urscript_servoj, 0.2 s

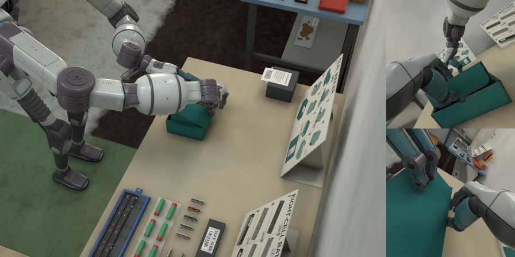R joints 100 22 -99 58 122 -52 -62, 858 -19 885, 1 0 -100, 13 99 0, 24, tips 21 38 152, 30 81 154, 6 84 154. L joints 47 20 -51 115 -26 -74 58, 719 -22 941, 57 2 -82, -82 -3 -57, 40, tips 22 -29 153, 30 -89 155, 5 -90 155. Torso joints 501. Base. Camera 1244 -1191 2352, -23 57 -79, 94 35 -3
servoj([1.7469, 0.3900, -1.7205, 1.0114, 2.1224, -0.9050, -1.0767]) # right
rq_move(203) # right
set_thumb([0.021, 0.038, 0.152]) # right
set_index([0.030, 0.081, 0.154]) # right
set_middle([0.006, 0.084, 0.154]) # right
servoj([0.8202, 0.3466, -0.8930, 2.0011, -0.4489, -1.3001, 1.0203]) # left
rq_move(170) # left
set_thumb([0.022, -0.029, 0.153]) # left
set_index([0.030, -0.089, 0.155]) # left
set_middle([0.005, -0.090, 0.155]) # left
set_torso([0.501])
set_base([0.000, 0.000, 0.0000])

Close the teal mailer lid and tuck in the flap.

servoj([1.7475, 0.3913, -1.7216, 1.0145, 2.1209, -0.9023, -1.0742]) # right
rq_move(191) # right
set_thumb([0.022, 0.034, 0.153]) # right
set_index([0.030, 0.083, 0.154]) # right
servoj([0.8064, 0.3449, -0.8888, 2.0090, -0.4186, -1.3233, 1.0051]) # left
rq_move(201) # left
set_thumb([0.022, -0.031, 0.153]) # left
set_index([0.029, -0.086, 0.155]) # left
set_middle([0.006, -0.086, 0.154]) # left
set_base([0.000, 0.000, 0.0001])
